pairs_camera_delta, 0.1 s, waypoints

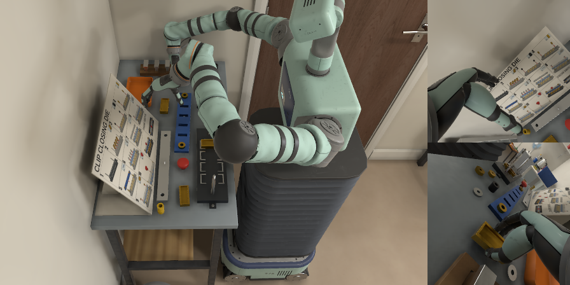R -159 -281 1694, -5 61 79, 11 79 -61, 28, tips 12 18 104, 21 58 105, 6 59 105. L -145 -116 1100, -5 61 79, 100 0 6, 81, tips 13 10 103, 18 -89 104, 3 -90 105. Base. Camera 1195, 5 -61 -79

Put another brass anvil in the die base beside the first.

R: position x=-36 y=+29 z=-55 grip=-14 thumb thumb_x=+3 thumb_y=+28 thumb_z=-10 index index_x=-2 index_y=-14 index_z=-4 middle middle_x=+0 middle_y=-13 middle_z=-5 | L: position x=+0 y=+1 z=-1 rotation rx=+0.0 ry=-0.1 rz=+0.1 | base forward=+0 left=+0 turn_left=+0.0
